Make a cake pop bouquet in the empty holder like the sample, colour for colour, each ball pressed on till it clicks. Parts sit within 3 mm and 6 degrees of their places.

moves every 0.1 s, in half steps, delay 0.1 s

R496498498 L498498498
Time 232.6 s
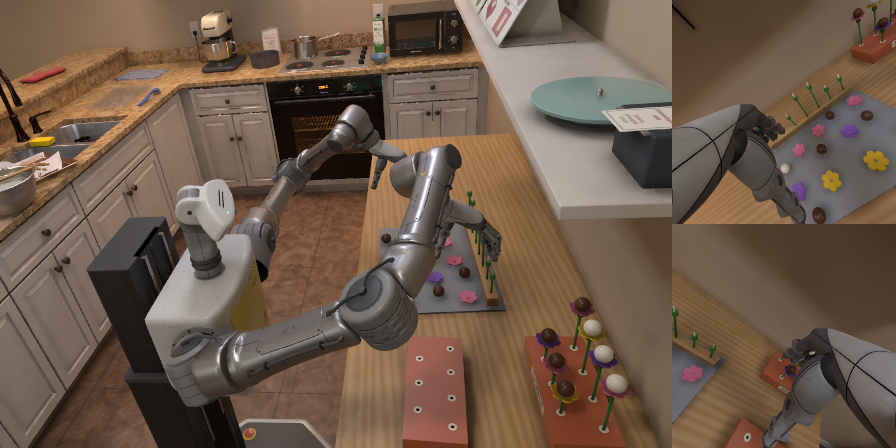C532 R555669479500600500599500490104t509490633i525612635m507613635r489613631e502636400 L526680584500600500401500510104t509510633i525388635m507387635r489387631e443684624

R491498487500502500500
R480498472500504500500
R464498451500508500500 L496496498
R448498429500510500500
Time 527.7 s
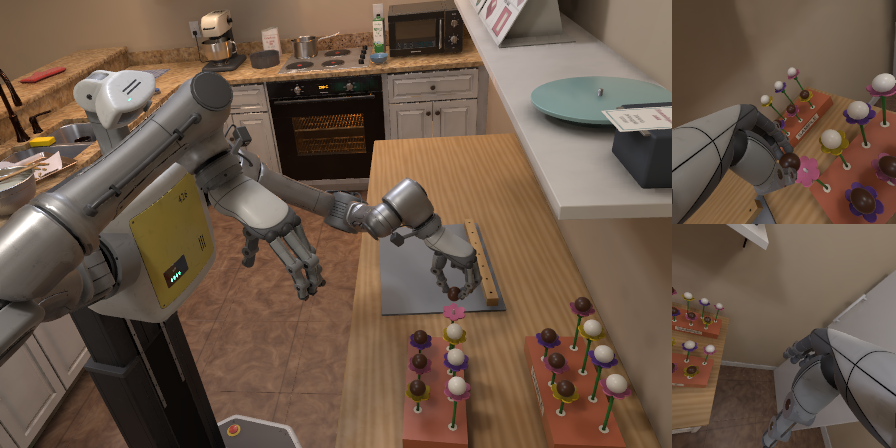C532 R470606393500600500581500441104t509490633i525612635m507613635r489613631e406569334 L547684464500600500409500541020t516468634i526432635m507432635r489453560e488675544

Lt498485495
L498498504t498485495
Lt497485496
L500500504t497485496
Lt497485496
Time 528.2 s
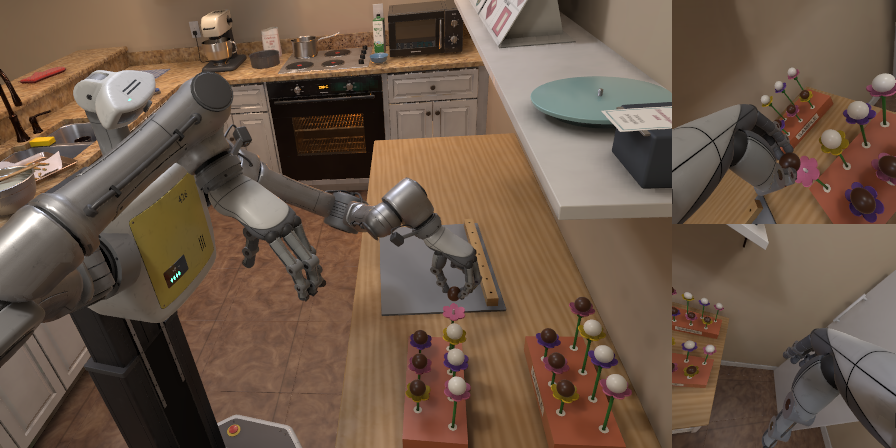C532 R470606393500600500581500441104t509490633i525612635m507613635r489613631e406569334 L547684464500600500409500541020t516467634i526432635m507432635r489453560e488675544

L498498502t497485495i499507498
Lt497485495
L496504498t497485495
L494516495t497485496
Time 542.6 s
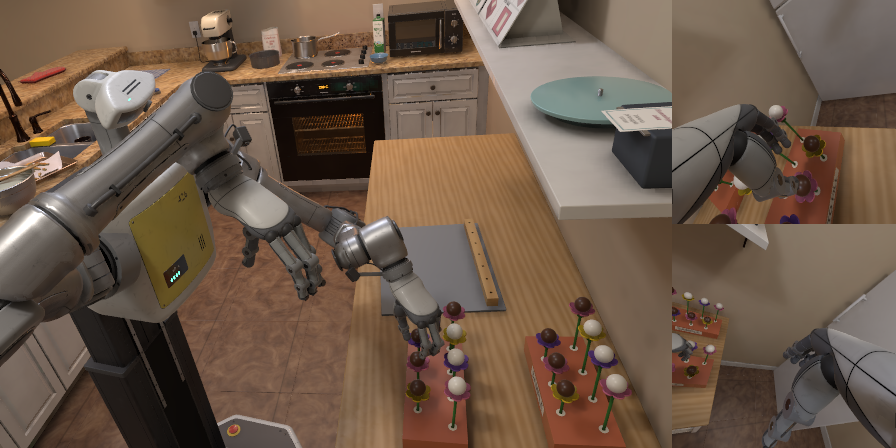C532 R470606393500600500581500441104t509490633i525612635m507613635r489613631e406569334 L522694435500600500442500581043t514479634i526420635m506420636r489456571e485682534

L491522443
L493540461
L496544482
L496536496
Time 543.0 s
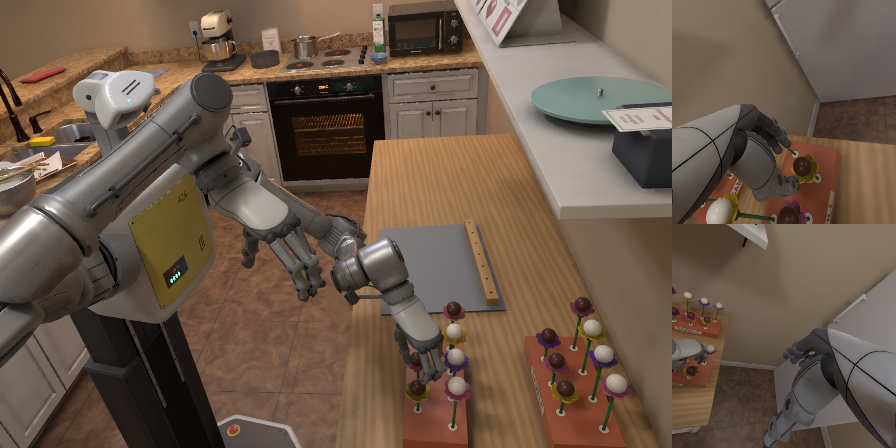C532 R470606392500600500581500441104t509490633i525612635m507613635r489613631e406569334 L520701423500600501442499581043t514479634i526420635m506420636r489456571e484683523

L498520502
hold
hold
hold
L498506502t501497500i500503500m500504500
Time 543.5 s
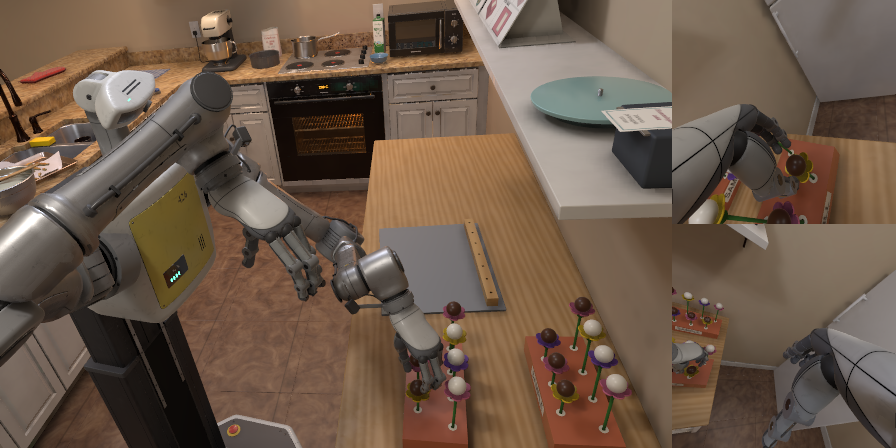C532 R470606393500600500581500441104t509490633i525612635m507613635r489613631e406569334 L520704423500600500442500581043t514479634i526420635m506420636r489456571e483685523

L496516500i500501500m500502499
L496520500t500495499i500501500m500502499r500500498
L498518502t500499500i500501500m501501500r500500501
L502514502t500498500m500502500r500501500
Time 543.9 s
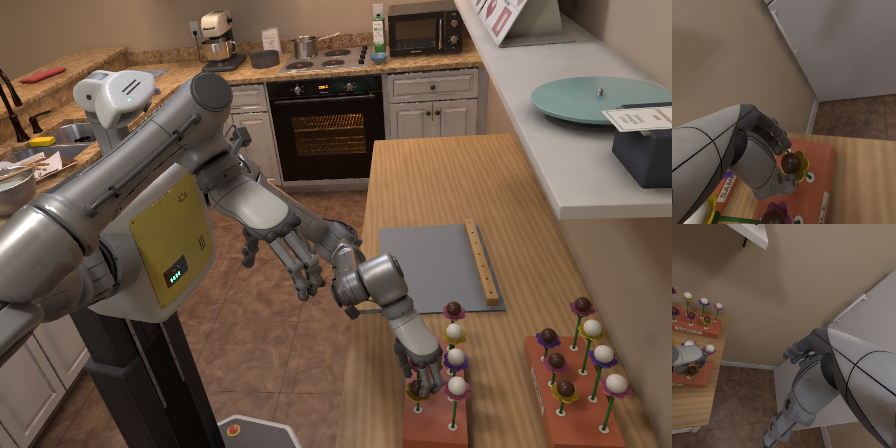C532 R470606393500600500581500441104t509490633i525612635m507613635r489613631e406569334 L520708423500600500442500581036t514475634i526422635m507422635r489456570e481686523

L504510500t500498500m500502500r500500499
L502506500t500501500i500499500m500500501r500500501
Lt500501500i500501500m500499500r500500501
hold
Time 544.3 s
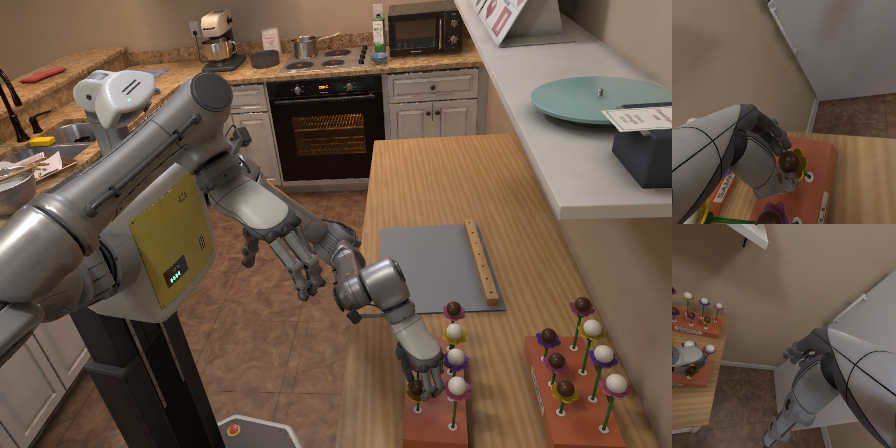C532 R470606393500600500581500441104t509490633i525612635m507613635r489613631e406569334 L521710423500600500442500581036t514475634i526423635m507423635r489457571e481687523

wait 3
L502498502
L504498502
hold
hold
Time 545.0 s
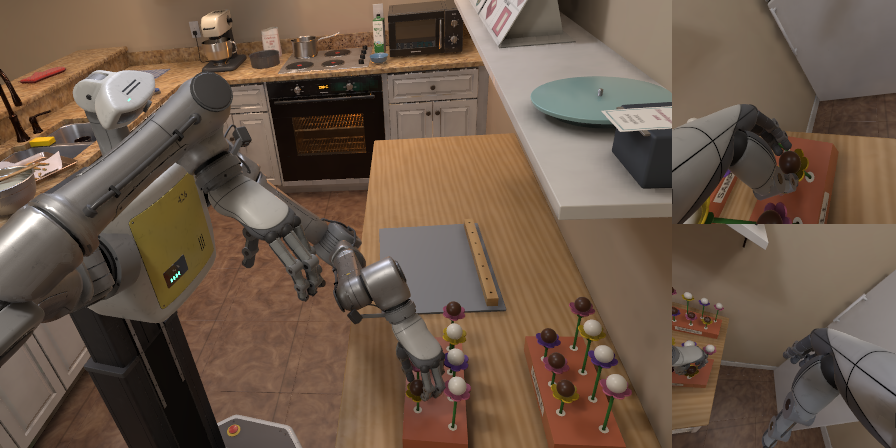C532 R470606393500600500581500441104t509490633i525612635m507613635r489613631e406569334 L521710423500600500442500581035t514475634i526423635m507423635r489457571e481687523

hold
hold
hold
hold
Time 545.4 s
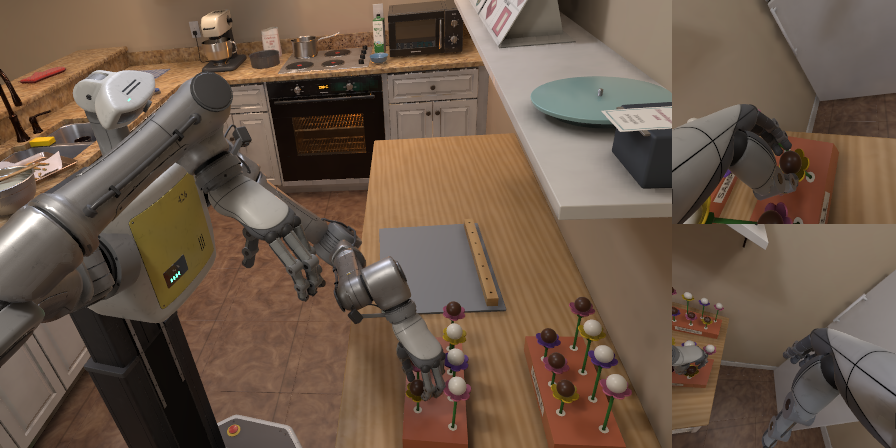C532 R470606393500600500581500441104t509490633i525612635m507613635r489613631e406569334 L521709423500600500442500581035t514475634i526423635m507423635r489457571e481687523

hold
hold
hold
L500498500
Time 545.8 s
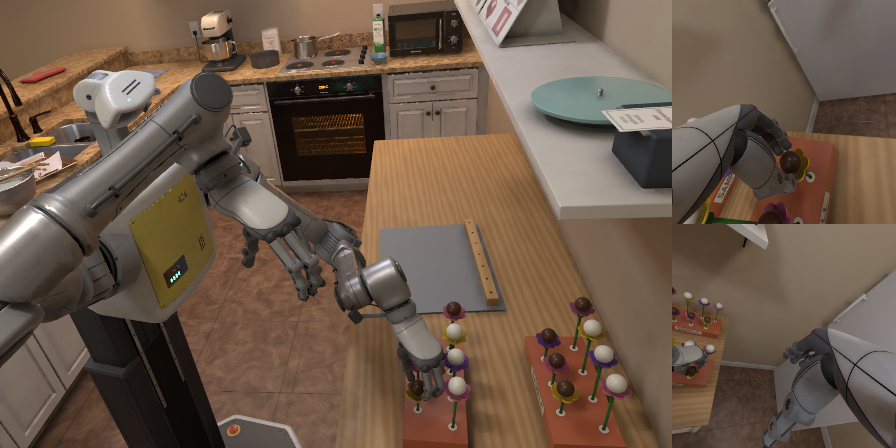C532 R470606393500600500581500441104t509490633i525612635m507613635r489613631e406569334 L521709423500600500442500581035t514475634i526423635m507423635r489457571e481687523

L502498500
hold
hold
hold
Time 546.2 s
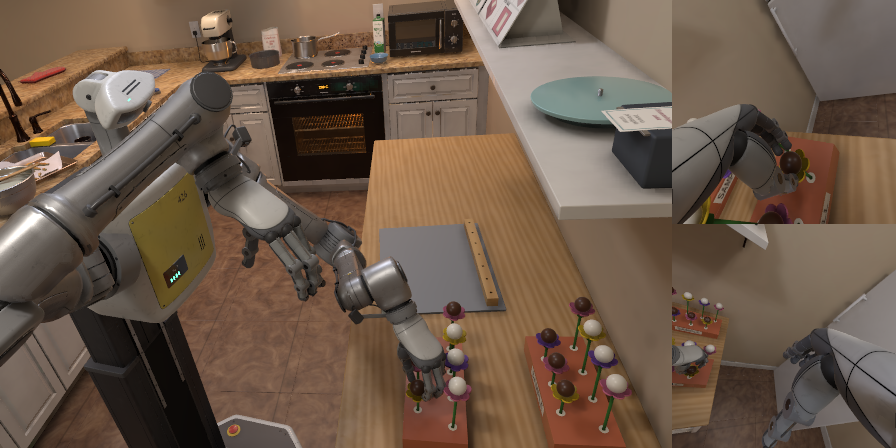C532 R470606393500600500581500441104t509490633i525612635m507613635r489613631e406569334 L522709423500600500442500581035t514475634i526423635m507423635r489457571e481686523

hold
hold
L500498502
hold
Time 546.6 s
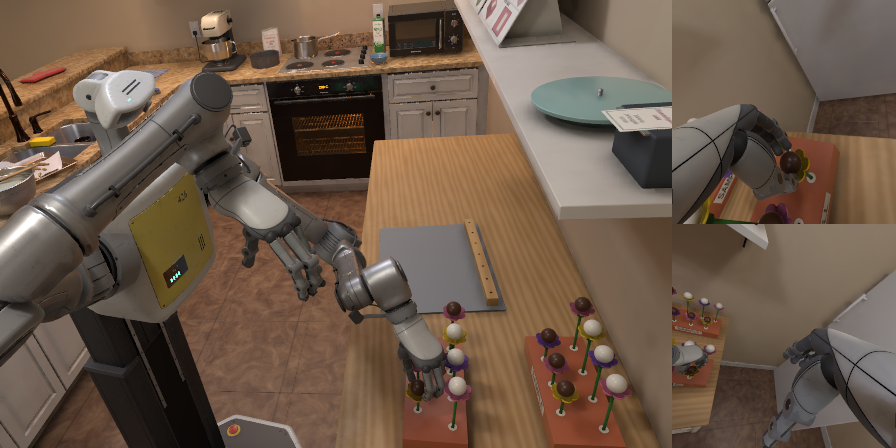C532 R470606393500600500581500441104t509490633i525612635m507613635r489613631e406569334 L522709423500600500442500581035t514475634i526423635m507423635r489457571e481686523

Lm501500501
Lt499504500i500496500m501496501
L498496504m500495500
L497486506i500497500m500495500
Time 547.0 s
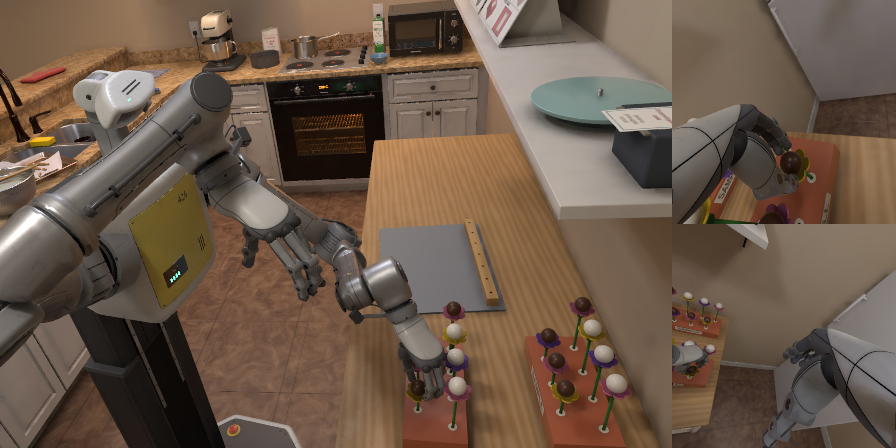C532 R470606393500600500581500441104t509490633i525612635m507613635r489613631e406569334 L522709423500600500442500581039t514477634i526421635m507422636r489457571e481686523

L498472504t500501500m500496500
L498462502
L496462502m499497500
L494476503m499501500
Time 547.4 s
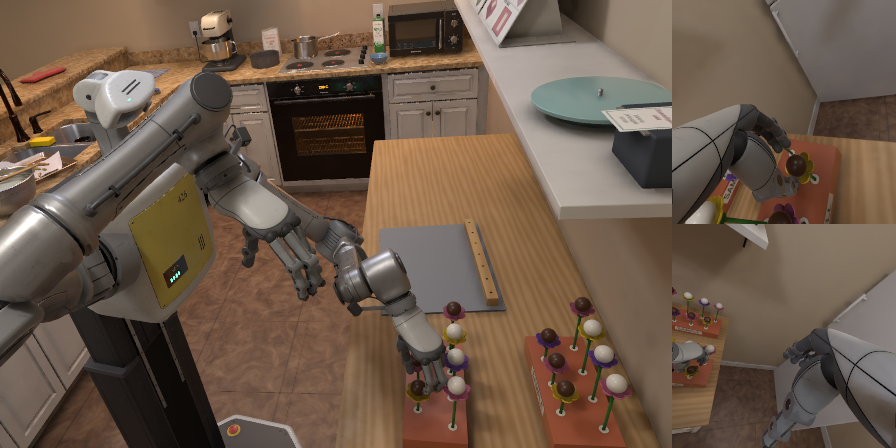C532 R470606393500600500581500441104t509490633i525612635m507613635r489613631e406569334 L521703423500600500441500581044t514479634i526420635m507418636r489457571e483684523

L490498505
L491508507m500502500
L494506505
hold
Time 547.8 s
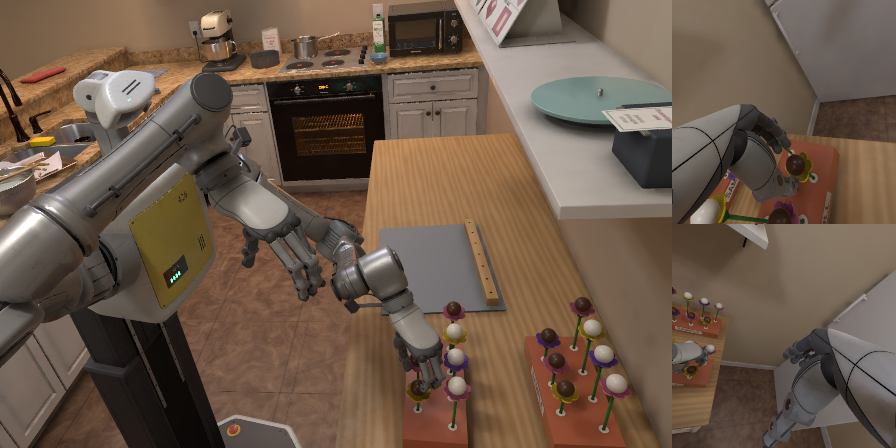C532 R470606393500600500581500441104t509490633i525612635m507613635r489613631e406569334 L520703424500600500442500581043t514479634i526420635m507419636r489457571e483685523

hold
hold
L500510502
L498520502
L498524504
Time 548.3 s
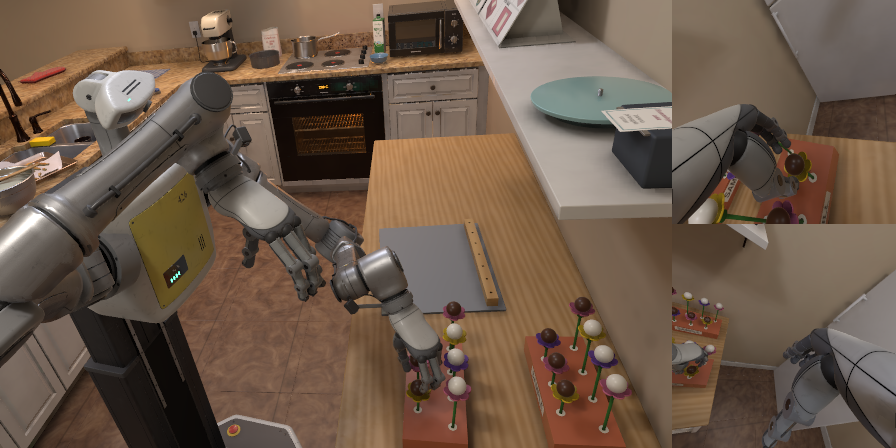C532 R470606393500600500581500441104t509490633i525612635m507613635r489613631e406569334 L520705424500600500442500581043t514479634i526420635m507419636r489457571e482686524

L496520504
L495510508
L493502511
hold
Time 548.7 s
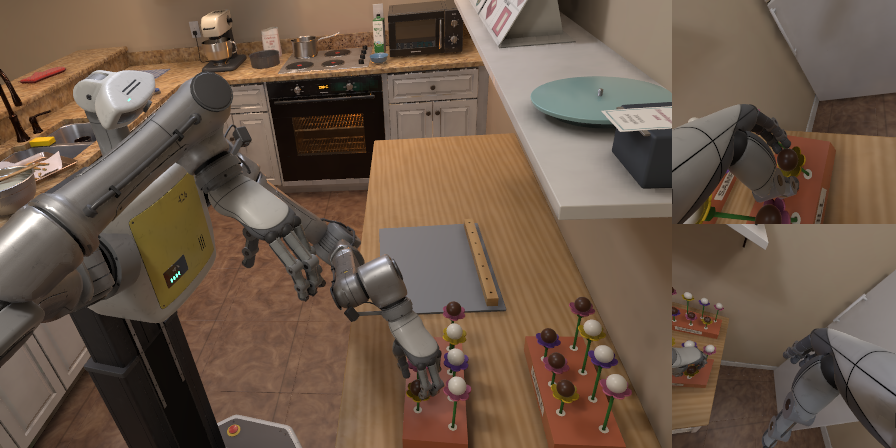C532 R470606393500600500581500441104t509490633i525612635m507613635r489613631e406569334 L519709424500600500442500581043t514479634i526420635m507419636r489457571e480687525

L497498506
hold
hold
hold
L498498504
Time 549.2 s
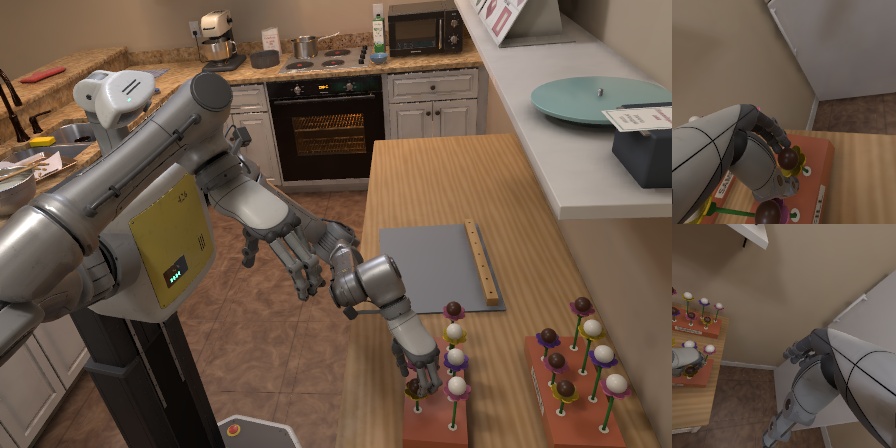C532 R470606393500600500581500441104t509490633i525612635m507613635r489613631e406569334 L519709425500600500442500581043t514479634i526420635m507419636r489457571e480688525

L497498506
hold
hold
hold
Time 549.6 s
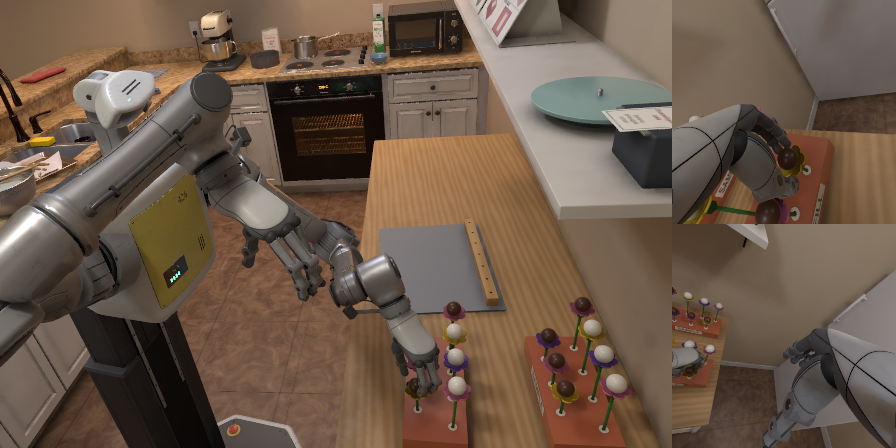C532 R470606393500600500581500441104t509490633i525612635m507613635r489613631e406569334 L519709426500600500442500581043t514479634i526420635m507419636r489457571e480688526

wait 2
L500496500
L502494498
L502480498
L500462500
L500446500e525472492
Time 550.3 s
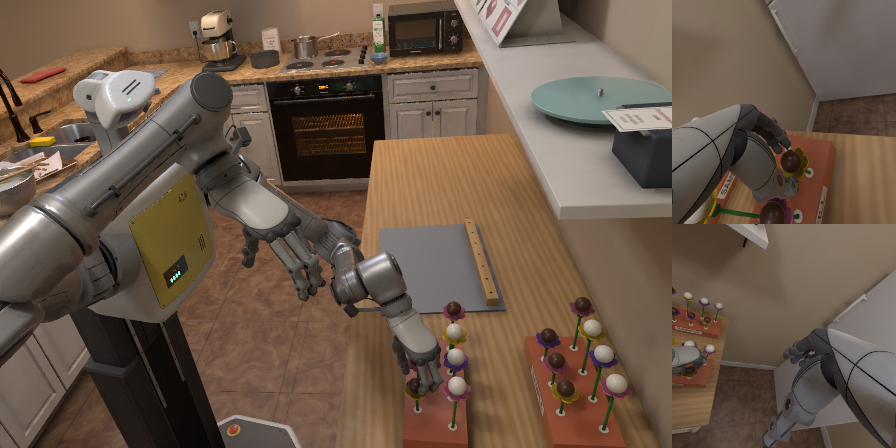C532 R470606393500600500581500441104t509490633i525612635m507613635r489613631e406569334 L519705425500600500442500581043t514479634i526420635m507419636r489457571e482686525

L502434498
L509426493
L517426485
L532436475
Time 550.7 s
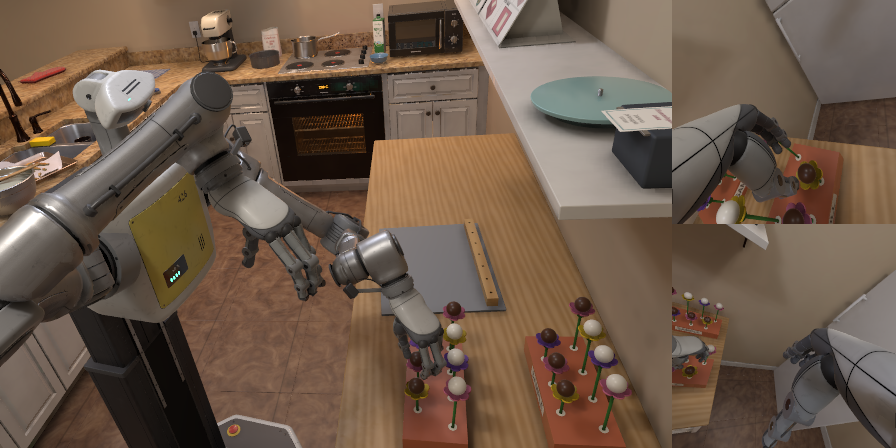C532 R470606393500600500581500441104t509490633i525612635m507613635r489613631e406569334 L522690423500600500442500581043t514479634i526420635m507420636r489457571e488678521

L547454464
L556478455
L558500451
L543516466
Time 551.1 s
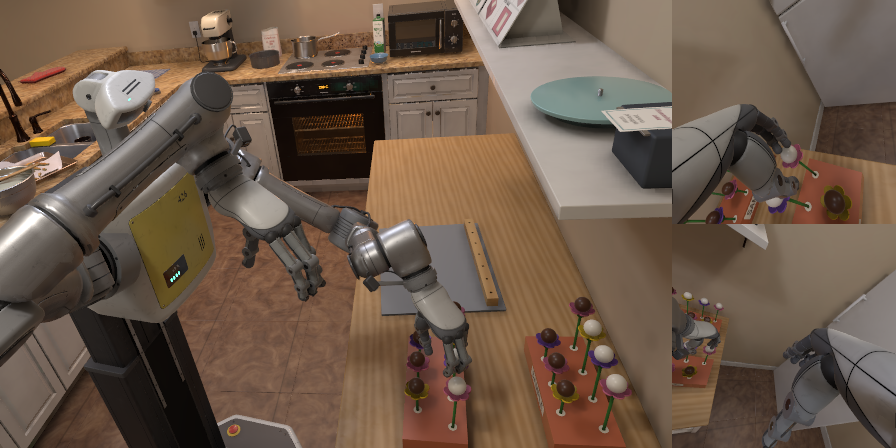C532 R470606393500600500580500441104t509490633i525612635m507613635r489613631e406569334 L533685414499600501442499581043t514479634i526420635m507420636r489457571e493669511

L524524482
L508518495
hold
hold
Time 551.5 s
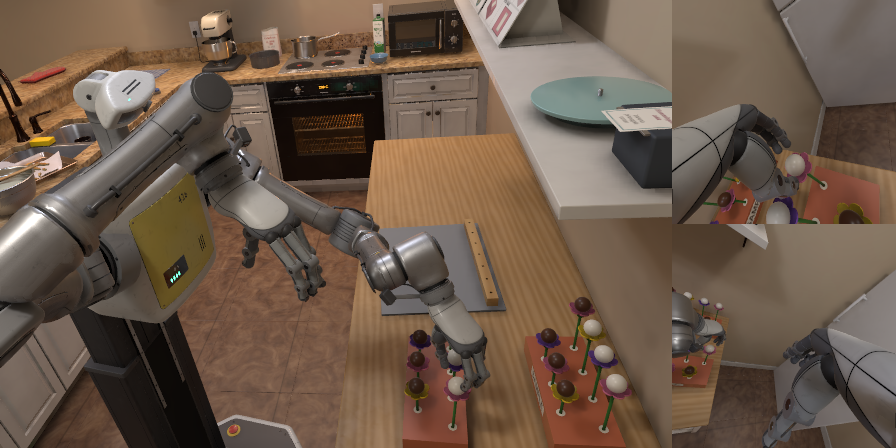C532 R470606393500600500581500441104t509490633i525612635m507613635r489613631e406568334 L537689411500600500442500581043t514479634i526420635m507420636r489457571e493669508

hold
L500512504
L498524504
L495524506
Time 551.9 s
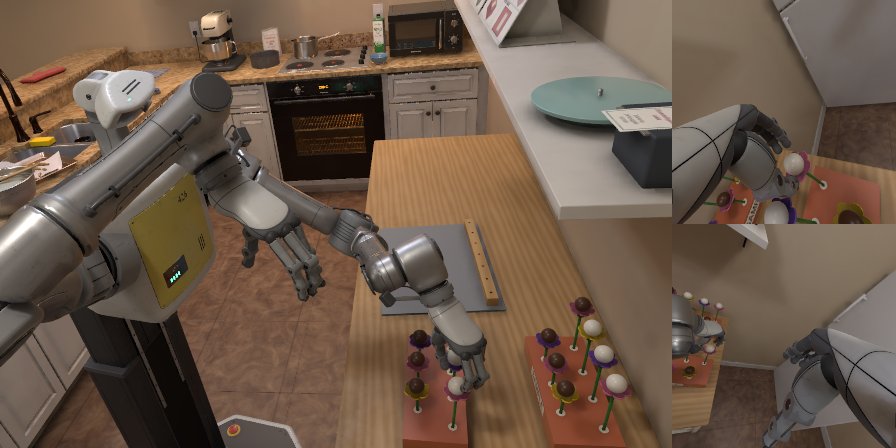C532 R470606392500600500581500441104t509490633i525612635m507613635r489613631e406569334 L537691411500600500442500581043t514479634i526420635m507420636r489457571e492671509

L495518510
L493508513
L491502513
hold
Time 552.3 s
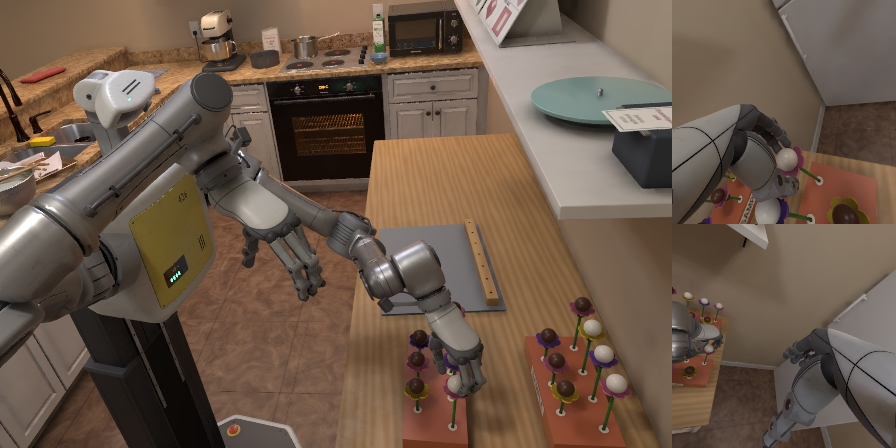C532 R470606393500600500581500441104t509490633i525612635m507613635r489613631e406569334 L536694413500600500442500581043t514479634i526420635m507420636r489457571e491673511

L497498506
hold
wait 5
L500496504
hold
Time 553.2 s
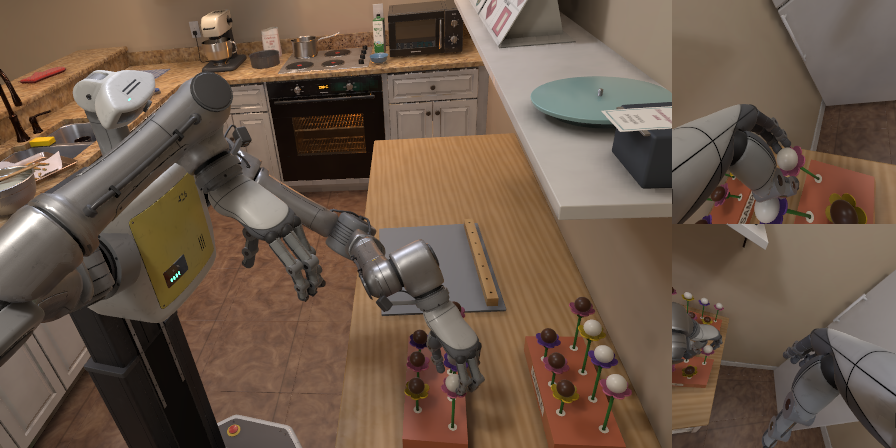C532 R470606393500600500581500441104t509490633i525612635m507613635r489613631e406569334 L535694413500600500442500581043t514479634i526420635m507420636r489457571e491673511

hold
hold
L496498504
L494498505
L494498505
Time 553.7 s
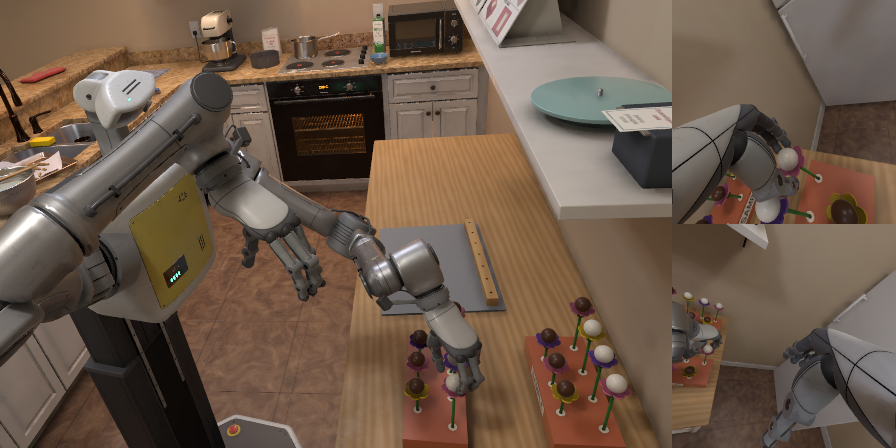C532 R470606393500600500581500441104t509490633i525612635m507613635r489613631e406569334 L535694413500600500442500581043t514479634i526420635m507420636r489457571e491673512

hold
hold
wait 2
L500498500
L502494498
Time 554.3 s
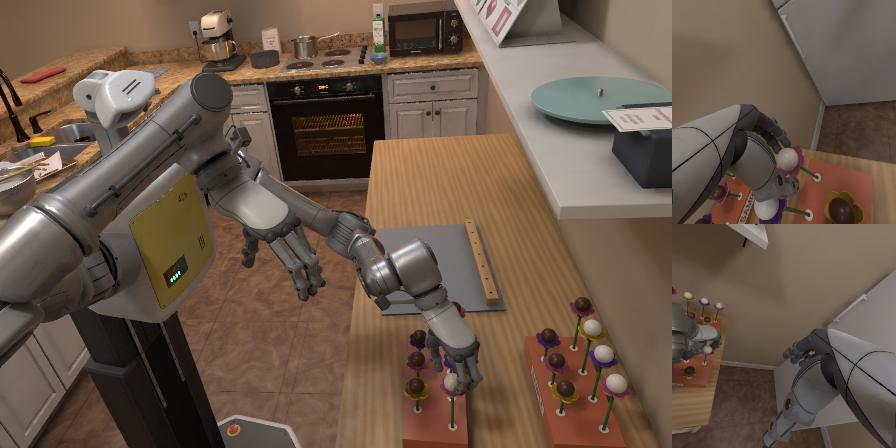C532 R470606393500600500581500441104t509490633i525612635m507613635r489613631e406569334 L535694413500600500442500581043t514479634i526420635m507420636r489457571e491673512

L502478498
L500460502
L503452516
L507458531
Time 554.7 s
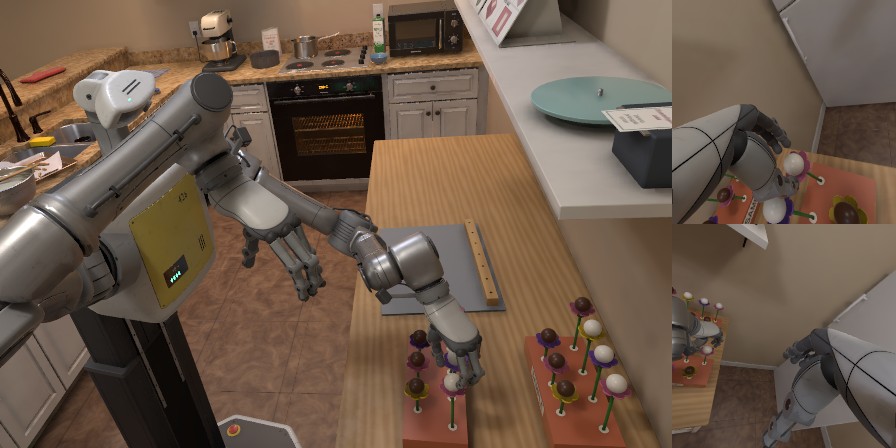C532 R470606392500600500581500441104t509490633i525612635m507613635r489613631e406569334 L536687414500600500442500581043t514479634i526420635m507420636r489457571e493670511

L514482551
L518506568
L517520564
L512520547
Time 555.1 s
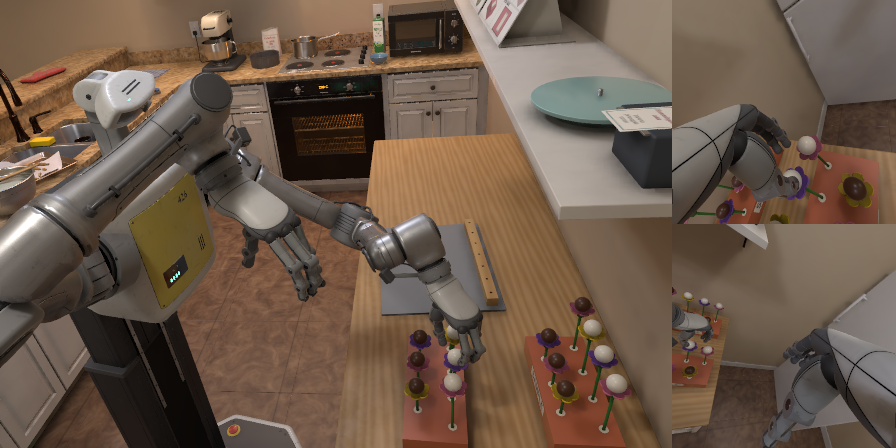C532 R470606393500600500581500441104t509490633i525612635m507613635r489613631e406569334 L539687426501600500442500581043t514479634i526420635m507420636r489457571e493671521

L506512525
hold
hold
hold
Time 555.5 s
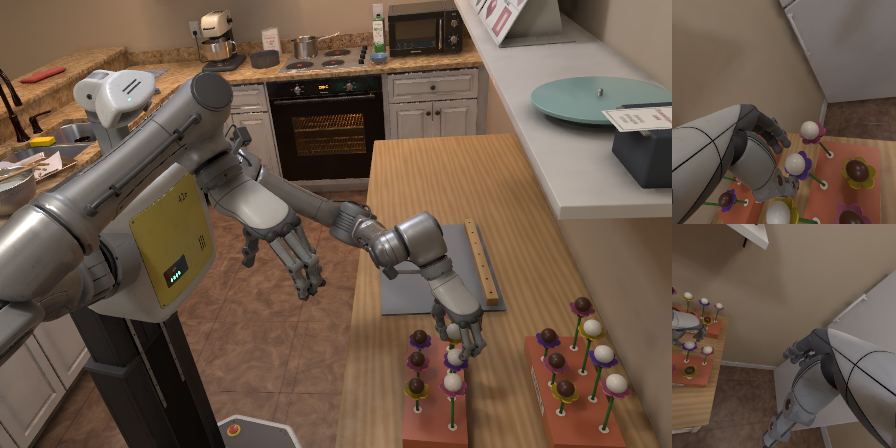C532 R470606393500600500580500441104t509490633i525612635m507613635r489613631e406569334 L540689429500600500442500581043t514479634i526420635m507420636r489457571e493672524

hold
hold
L498510502
L498522504
L495524506
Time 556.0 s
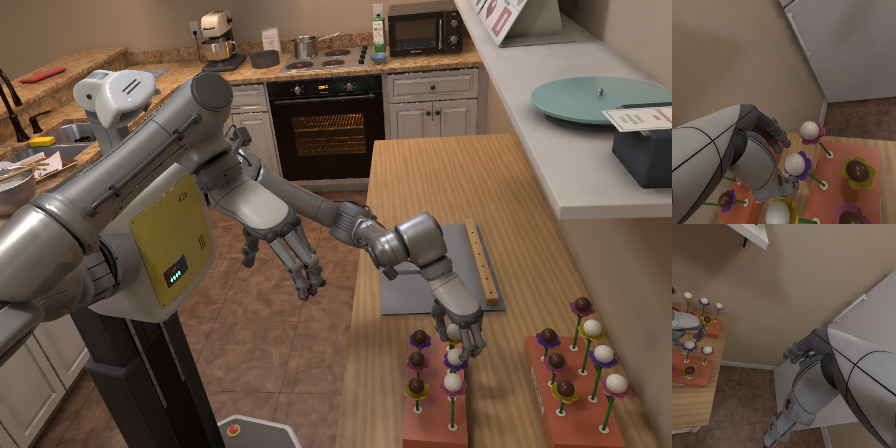C532 R470606393500600500581500441104t509490633i525612635m507613635r489613631e406569334 L540690429500600500442500581043t514479634i526420635m507420636r489457571e492673524

L493518507
L491508511
L491502513
hold
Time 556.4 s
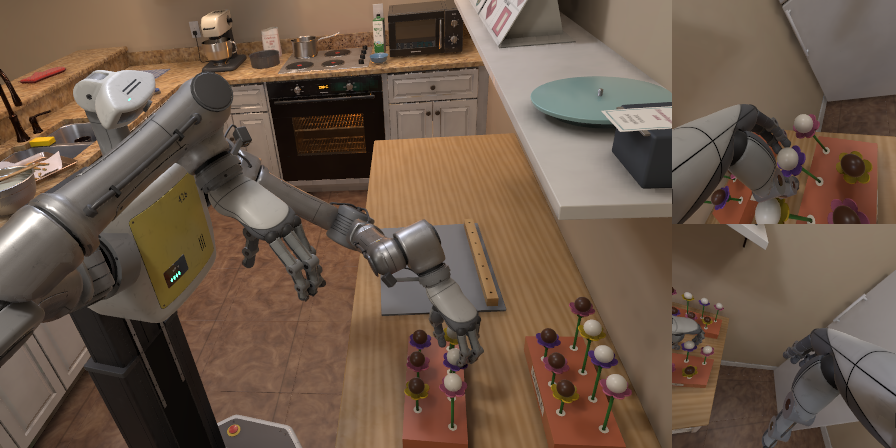C532 R470606393500600500581500441104t509490633i525612635m507613635r489613631e406569334 L539694430500600500442500581043t514479634i526420635m507420636r489457571e490676526

hold
hold
hold
hold
